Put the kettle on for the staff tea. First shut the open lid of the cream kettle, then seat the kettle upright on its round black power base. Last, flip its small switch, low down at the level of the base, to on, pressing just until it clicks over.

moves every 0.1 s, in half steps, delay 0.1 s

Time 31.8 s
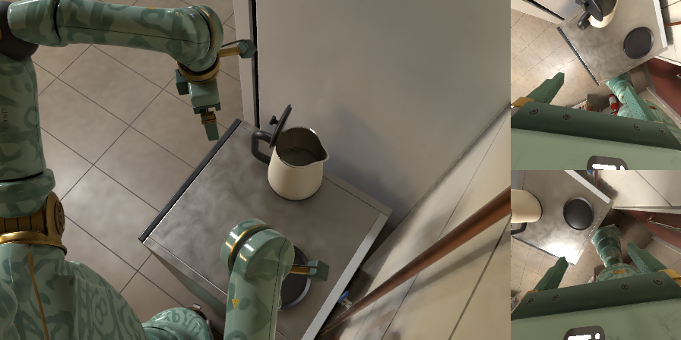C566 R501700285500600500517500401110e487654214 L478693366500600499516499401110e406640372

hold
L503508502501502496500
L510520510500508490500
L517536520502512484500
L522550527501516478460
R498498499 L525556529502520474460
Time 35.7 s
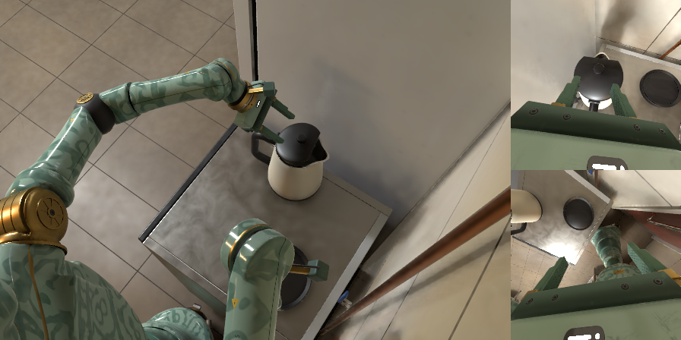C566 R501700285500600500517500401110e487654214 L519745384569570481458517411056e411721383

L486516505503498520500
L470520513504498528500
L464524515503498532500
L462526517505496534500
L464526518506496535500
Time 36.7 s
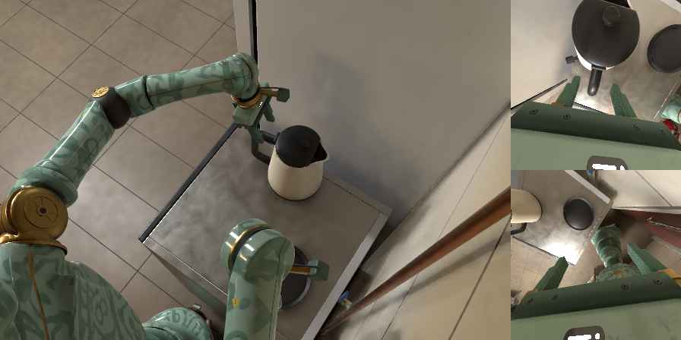C566 R501700285500600500517500401110e487654214 L505757390526596488457500410056e421715384

L497500500500500503500
hold
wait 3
L498500499
hold
L498500499
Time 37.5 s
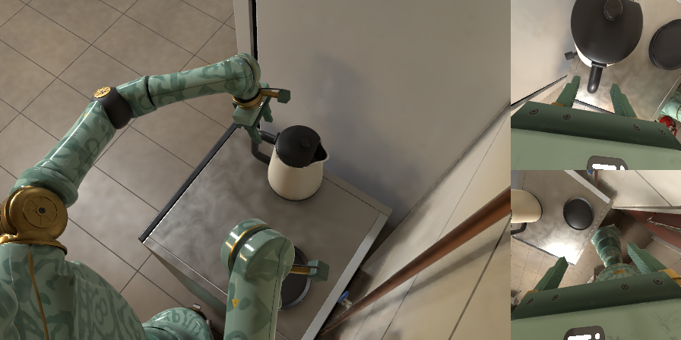C566 R501700285500600500517500401110e487654214 L505757390523597489458500409056e422715383

hold
hold
L504520498
L508542496
L510556493
L513560492
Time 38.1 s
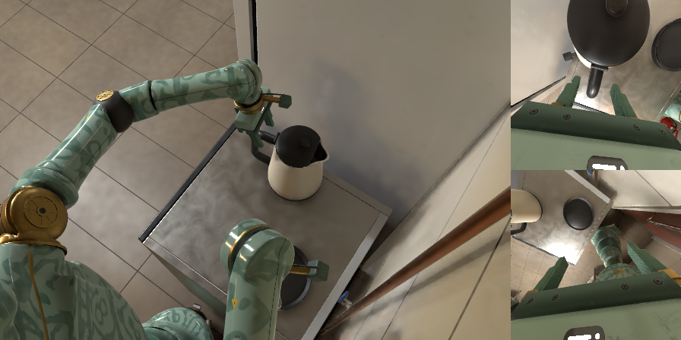C566 R501700285500600500517500401110e487654214 L506763390524596488458499409056e422717383

L512558494500500500500
L510552493
L509544492
L509534494
L509520494
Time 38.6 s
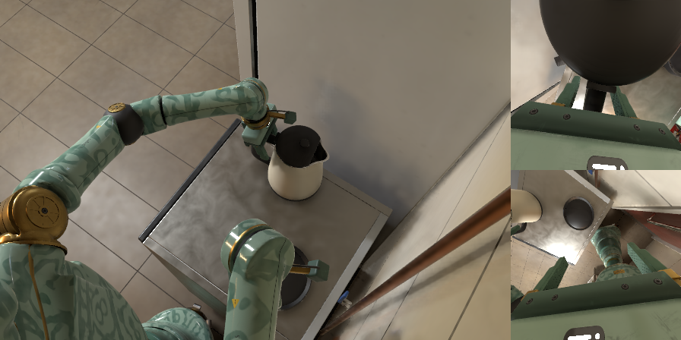C566 R501700285500600500517500401110e487654214 L509778388523597488458499409056e426724378

L510506493
L509500494
L508498496
hold
hold
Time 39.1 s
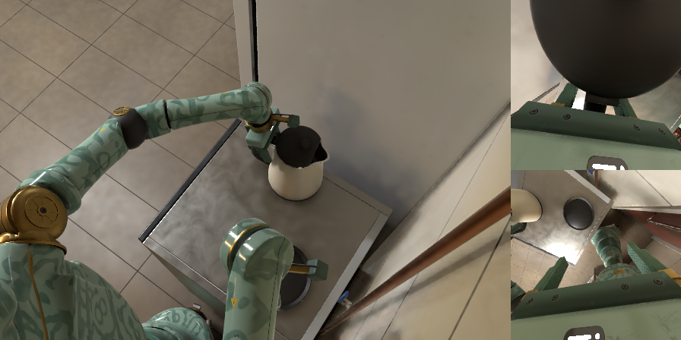C566 R501700285500600500517500401110e487654214 L511780388523597489458500409056e428725377

L504498495498502499460
L504498495498502499460
L504498495500500500460
L502498497500500500476
hold
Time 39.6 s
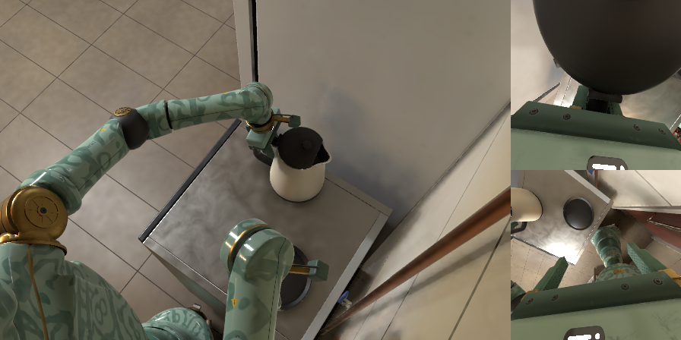C566 R501700285500600500517500401110e487654214 L512780387523597488458499409024e429725376

hold
L502484497
L502468497500500497500
L501450498499500494500
L502438497496500489500
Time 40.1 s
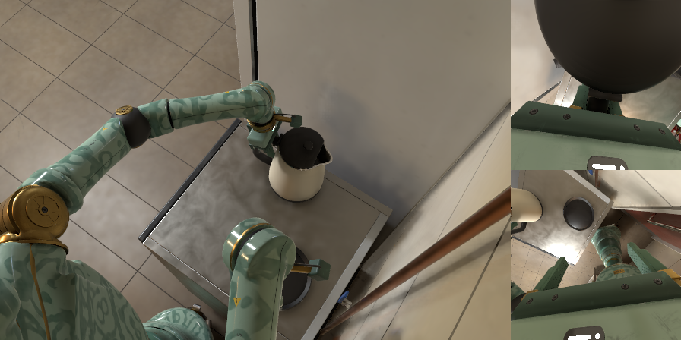C566 R502700286500600500517500401110e487654214 L512778387521597489458499409024e429725377

L500444497
L500456497496500492500
L502470497
L501474498
hold
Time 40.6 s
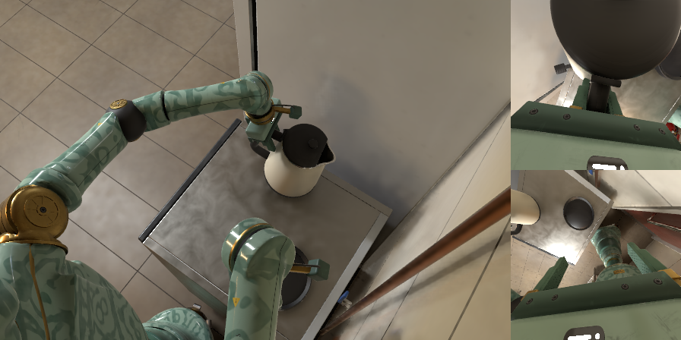C566 R502700286500600500517500401110e487654214 L512769387524596488458499409024e428721379

L498484499498500493500
L497496498
L498490499
L496490499
L485498506502500501500
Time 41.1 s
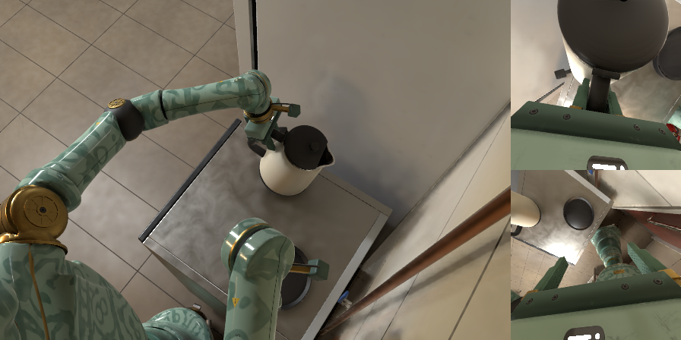C566 R502700286500600500517500401110e487654214 L512768387525596488457499410024e427721379

L472512511502500504500
L461522515504500508500
L460528517506500509500
L464530515506500509500
L468530513504500511500
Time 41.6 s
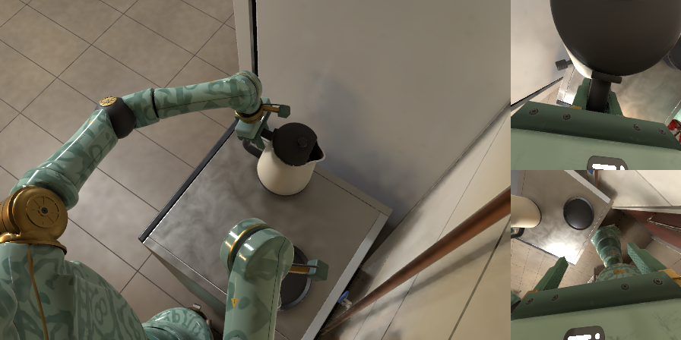C566 R501700286500600500517500401110e487654214 L504773391522597490457500410023e422721381

L476524509504500511500
L484516505
L490508503
L494510501502500504532
hold
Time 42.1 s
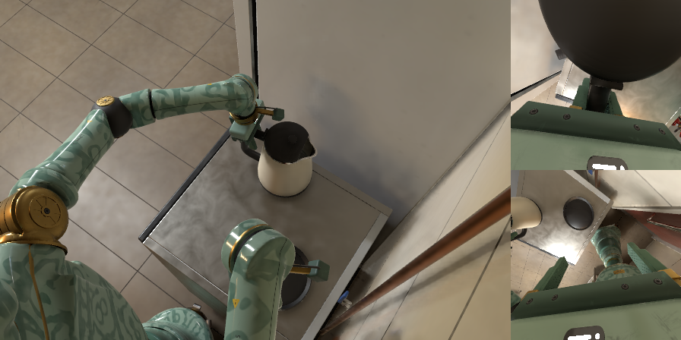C566 R502700285500600500517500401110e487654214 L500778393517598492458500409024e420722381

hold
hold
hold
hold
L510498493
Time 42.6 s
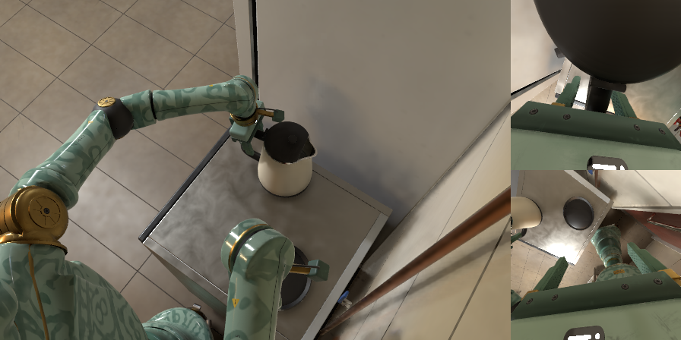C566 R501700285500600500517500401110e487654214 L499780393516598492458500409056e420722381

L521498488
L521500488
L517498490
L510498493
L505498496
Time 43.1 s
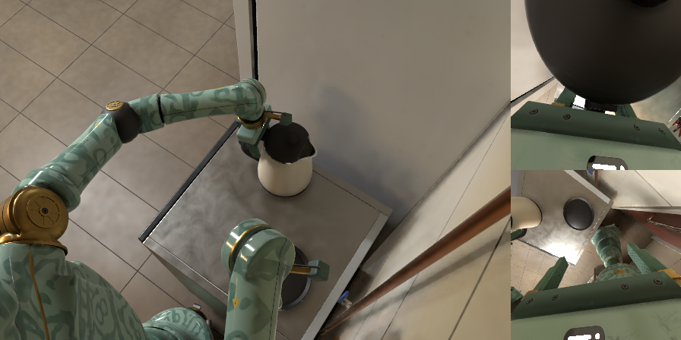C566 R502700285500600500517500401110e487654214 L504779391515599492457499409056e424723379

hold
hold
L504500498498500499460
L502500497498500499460
L502498497498500499460
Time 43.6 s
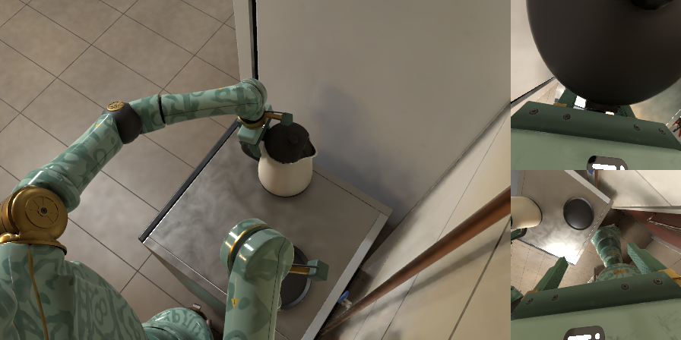C566 R501700285500600500517500401110e487654214 L504779391515598492458499409036e425723379

L502498497500500500477
hold
hold
hold
L501492498500500497500
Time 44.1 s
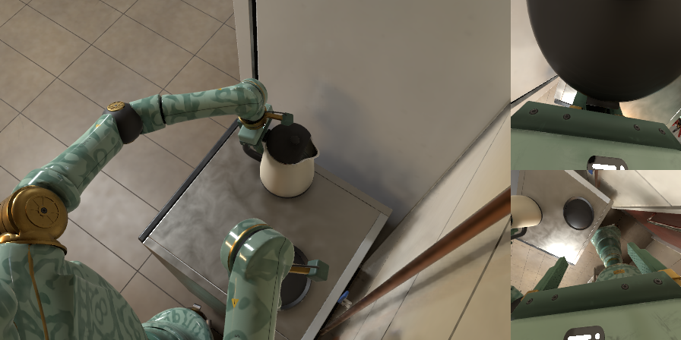C566 R501700285500600500517500401110e487654214 L504779391515598492458499409024e425723379

L501484498498500496500
L502472497
L502458497498500493500
L502448497
L501448498
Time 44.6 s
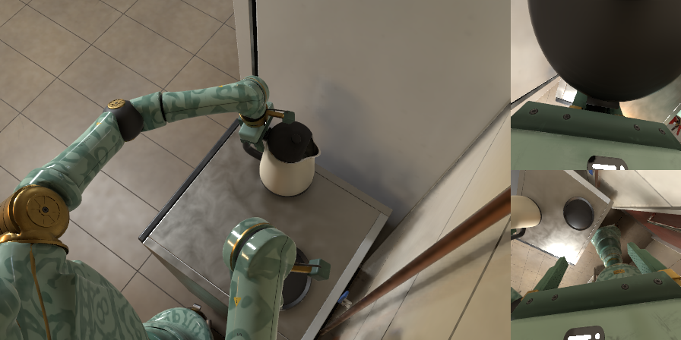C566 R502700286500600500517500401110e487654214 L505775391515599492457499410024e426722379

L500448500
L501456498
L501470498
L500484497498500493500
hold
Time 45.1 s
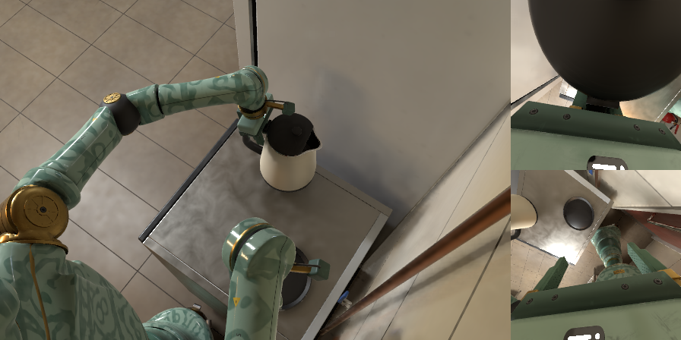C566 R502700286500600500517500401110e487654214 L505768391516598492458499409024e425718381

L500490497496500492500
hold
L498488499498500493500
L500488497498500493500
hold
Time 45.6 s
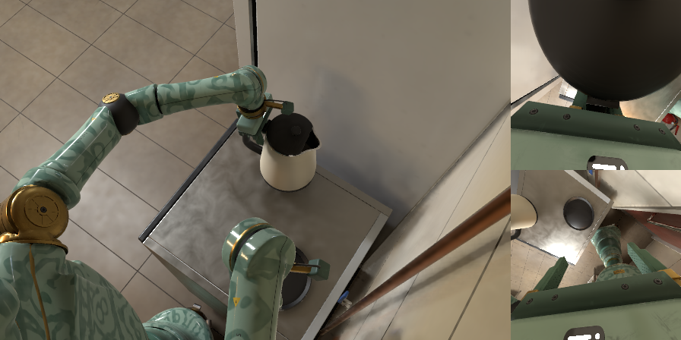C566 R502700286500600500517500401110e487654214 L505768391517598491457499410024e424719381

L498488496
L497488498498500493500
L500488497
hold
hold
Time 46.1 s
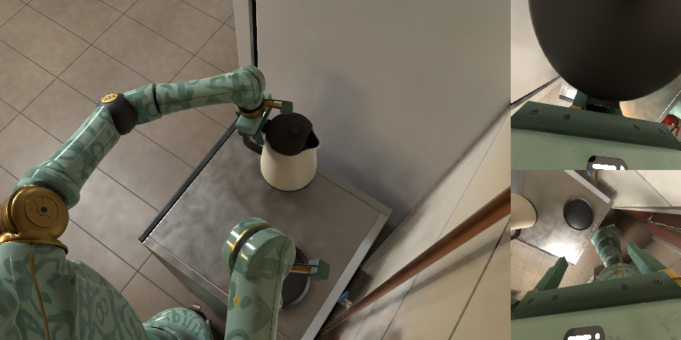C566 R502700286500600500517500401110e487654214 L505768391518598491457499409024e424719382

hold
hold
L501486496
hold
hold
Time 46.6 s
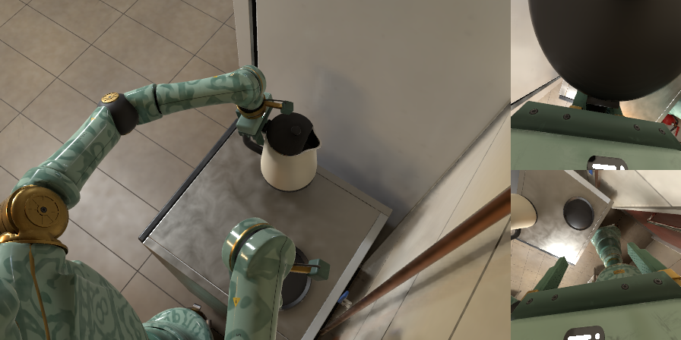C566 R502700286500600500517500401110e487654214 L505767391518598491458499409024e424719382

hold
L495488476
L493488452
L490488430e490512500
L489486419e493510500
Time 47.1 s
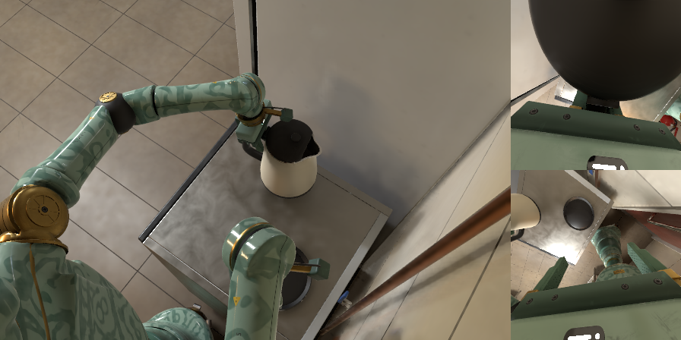C566 R502700286500600500517500401110e487654214 L504767384518598491458500409024e422719382

L490488410e494504501
L489490409e497502500
L487490408e502506497
L488488410e509506494
L489488409e514508491
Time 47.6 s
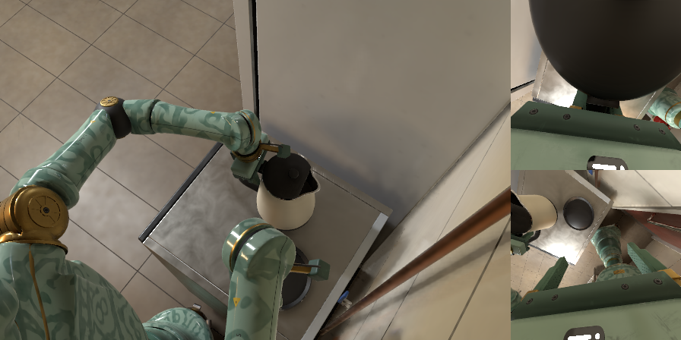C566 R502700286500600500517500401110e487654214 L501767361517598492458500409024e421721381

L488488406e520510487
L488488406e524510485
L489488409e529510482
L489488409
L488490410496502495500
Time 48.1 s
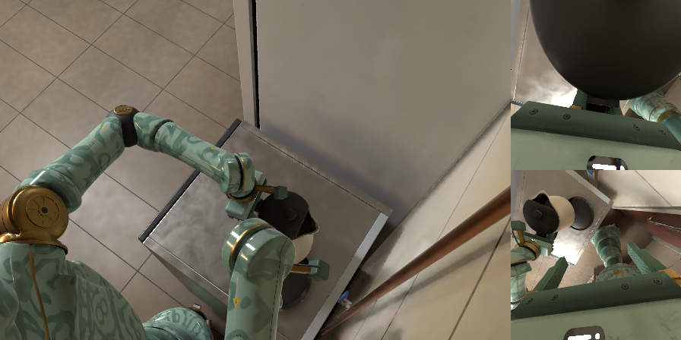C566 R502700285500600500517500401110e487654214 L498767336517598492458500409024e427725377

L489494419495502496500
L491500428
L494504445
L495504461
L496498479
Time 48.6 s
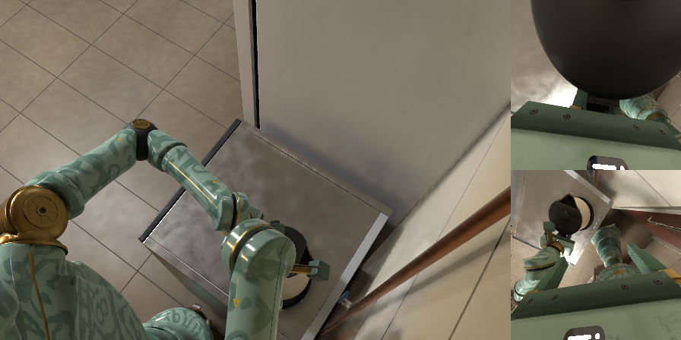C566 R502700285500600500517500401110e487654214 L496770318516598492457499410024e435729371

hold
hold
L498490499
hold
L498490499
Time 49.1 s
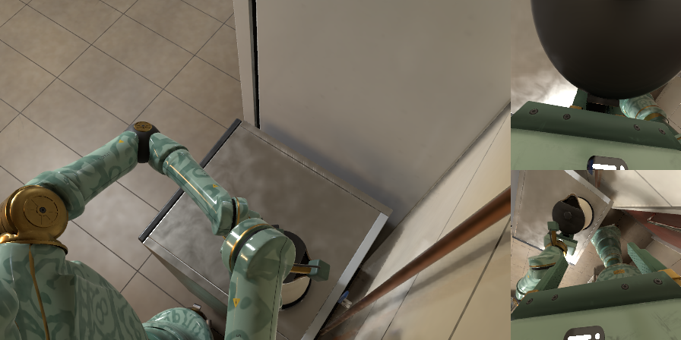C566 R502700285500600500517500401110e487654214 L496770316516598491457499410024e436730370

L498490499
hold
L498490499
L498490499
hold
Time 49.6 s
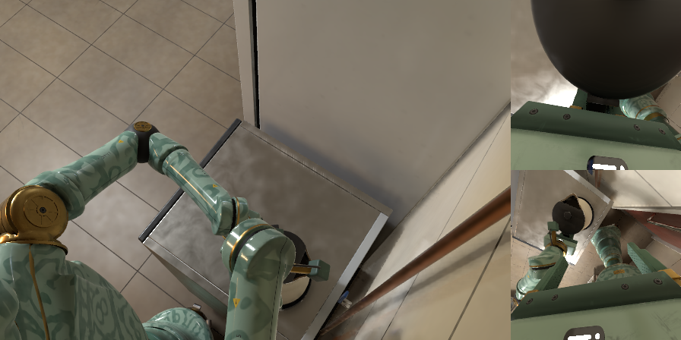C566 R502700285500600500517500401110e487654214 L496771316516598491457499410024e435730370

L497492498
L497494498
L497496498
L497496498499500494500
L497496498
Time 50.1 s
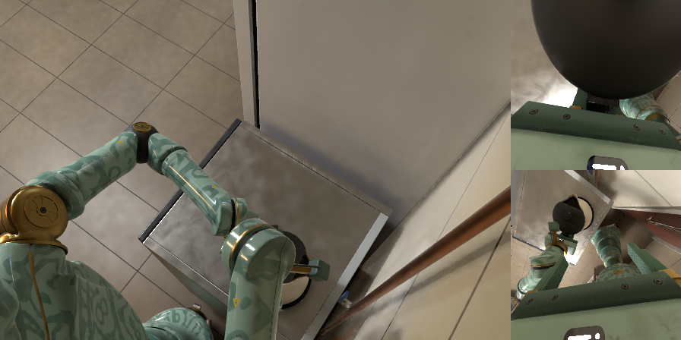C566 R502700285500600500517500401110e487654214 L495772316516598491457499410024e435731370

L497496498498500496500
L497498498
L498500499
L498500499
L497500498
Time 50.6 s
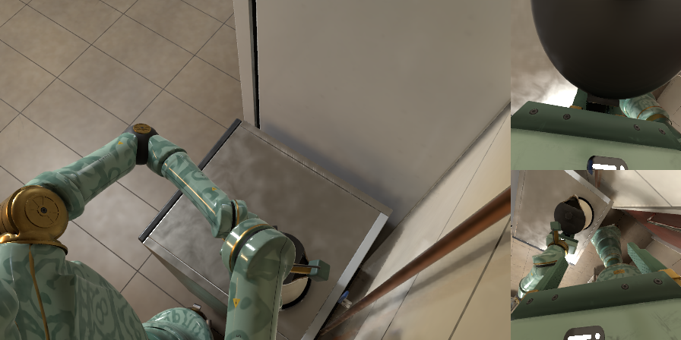C566 R502700285500600500517500401110e487654214 L495774317516598492457499410024e434732370

L498500499
L500498497
L498500499
L498490499498500496500
hold
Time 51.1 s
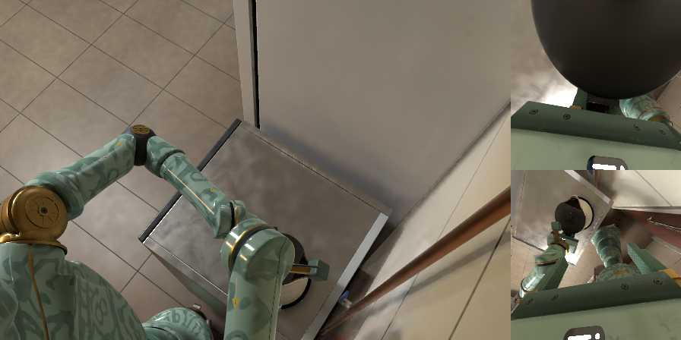C566 R501700285500600500517500401110e487654214 L495776316517598491457499410024e433733369

hold
hold
hold
hold
L500498497502500501532
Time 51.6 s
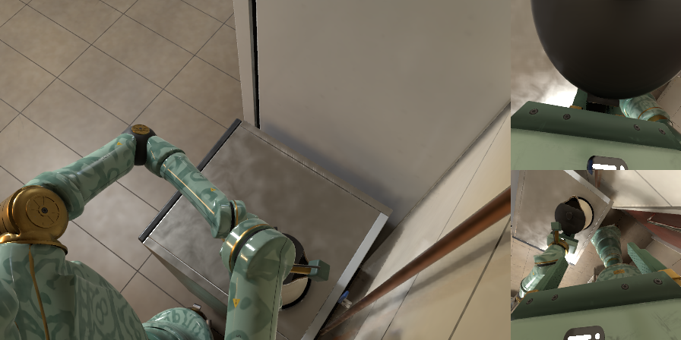C566 R502700285500600500517500401110e487654214 L495776316517598491457499410024e433733370

L500498497503500502500
hold
hold
hold
hold
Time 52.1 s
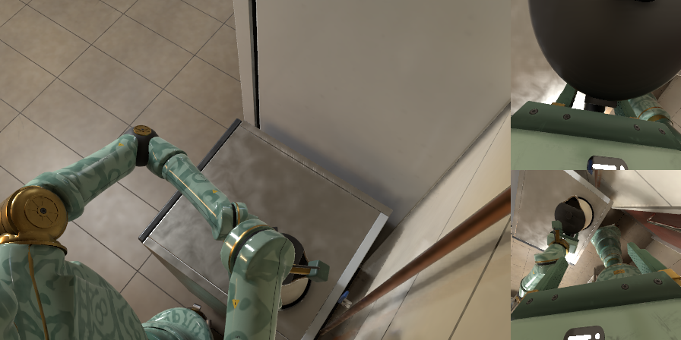C566 R501700285500600500517500401110e487654214 L495775316516598492457500410056e435733369

hold
hold
hold
L499500502
hold
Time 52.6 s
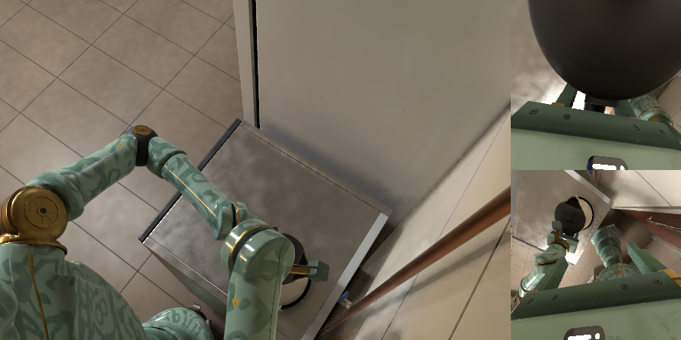C566 R501700285500600500517500401110e487654214 L495775316516598492457500410056e434733369

L499500502
hold
hold
L497498500
L478494509
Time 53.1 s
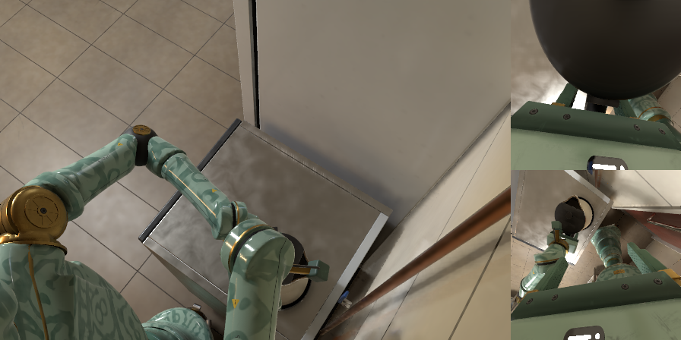C566 R501700285500600500517500401110e487654214 L495776317516598492457500410056e434733369

L457490517
L435488529
L421486538500502500500
L429490547498510499500
L450498553497518498500
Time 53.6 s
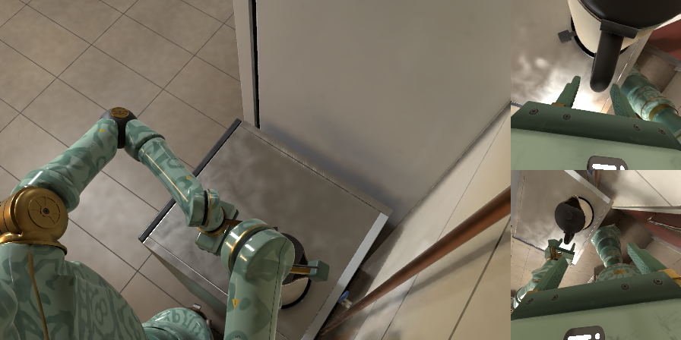C566 R501700285500600500517500401110e487654214 L480773324516598492456500410056e423727378

L487508548494526498500
L520516540492532497500
L537522538494534495500
L539522535494534495500
L538522529494534495500
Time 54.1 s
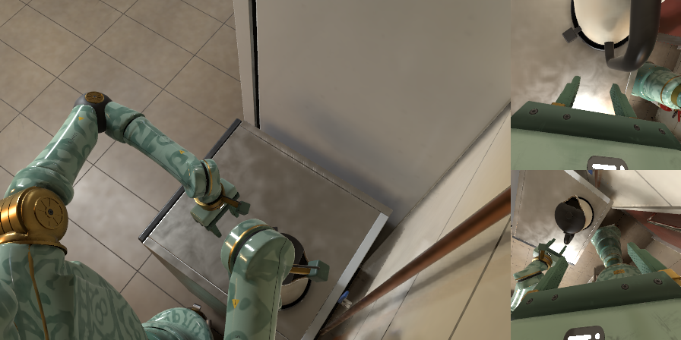C566 R502700285500600500517500401110e487654214 L481777336516597482433497426056e411720384

L539522525494534495500e512526487
L541524519494534495500
L542524511494534495460
L542524504494534495460
L544526495494534495460
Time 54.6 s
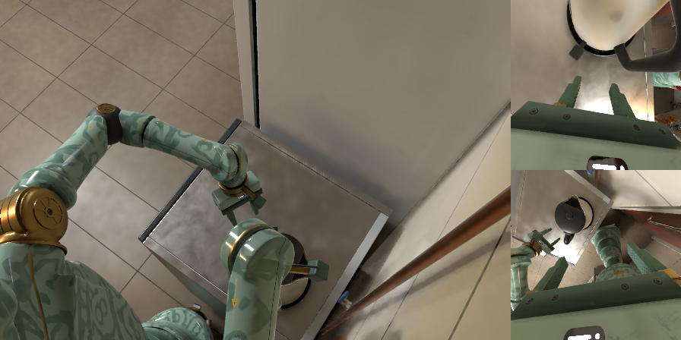C566 R501700285500600500517500401110e487654214 L493783341513594470413496451036e416726380

L544528485495534494479
L546528479493534492500
L545528477494532495500
L541526476494530495500
L532520481496524495500
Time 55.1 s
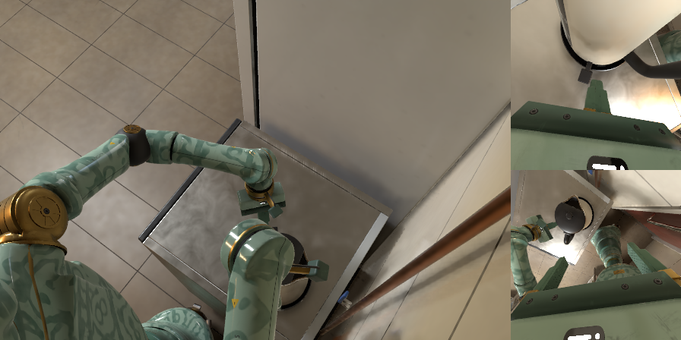C566 R501700285500600500517500401110e487654214 L505791337506591460402498481000e429735370

L521514488498516496500
L512506494500508497500
hold
hold
hold
L498514499500498500500
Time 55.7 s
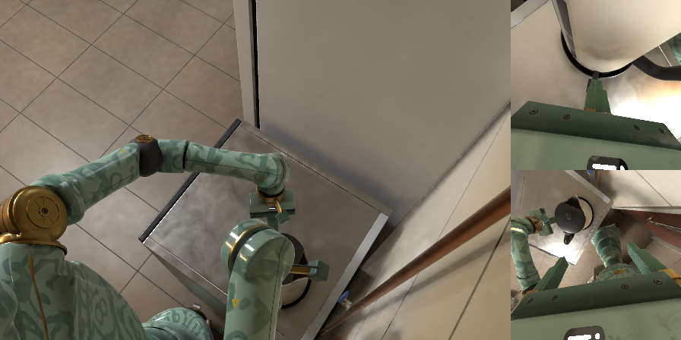C566 R501700285500600500517500401110e487654214 L510794335504590457400500492000e436737365

L500526497
L500524497500498500500
L501518498
L500514500
L498512499
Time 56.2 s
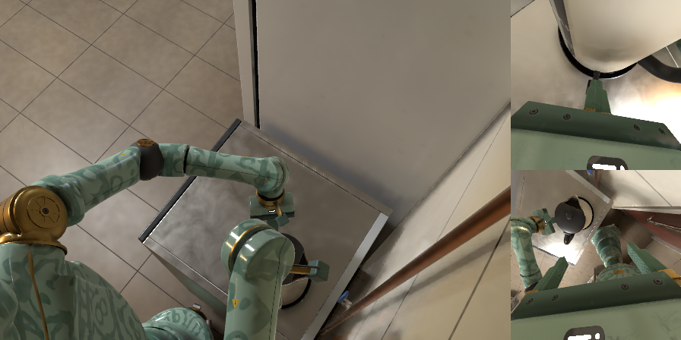C566 R501700285500600500517500401110e487654214 L510799334504590457400500491000e436739363

L498508499
hold
hold
L500482503
L500460507
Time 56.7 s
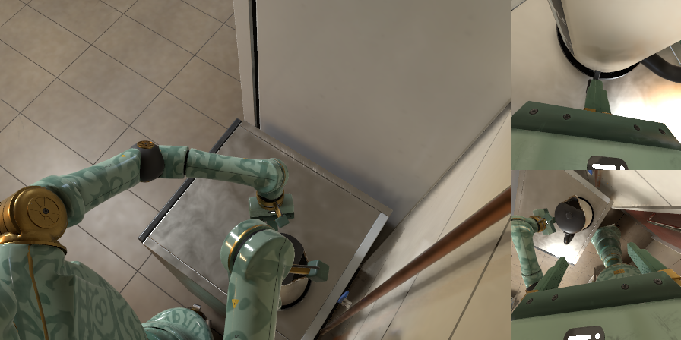C566 R501700285500600500517500401110e487654214 L510800334504590457400500490000e436739362

L498440516
L496428525500500500540
L497424538500500500540
L495426546499500502540
L495430549499500502540
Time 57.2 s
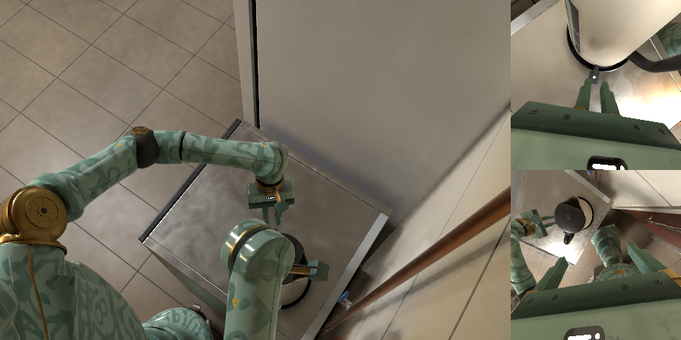C566 R501700285500600500517500401110e487654214 L509785340505591458400501490033e435732369

L496436545500500500540
L496450535500500500539
L496466522
L499482512
hold
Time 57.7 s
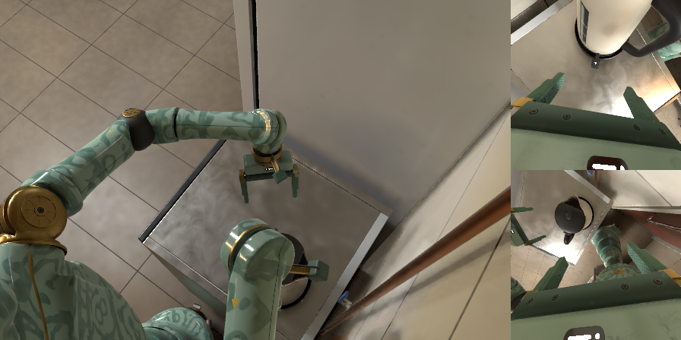C566 R501700285500600500517500401110e487654214 L508770351505591458400500490109e433724375

hold
hold
hold
hold
hold
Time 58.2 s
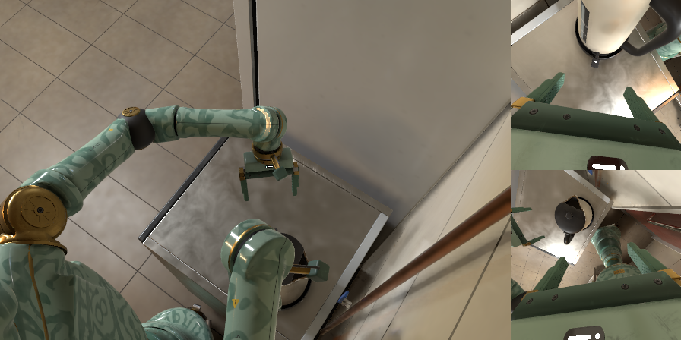C566 R501700285500600500517500401110e487654214 L508769351504590458400500490109e433723375

hold
hold
hold
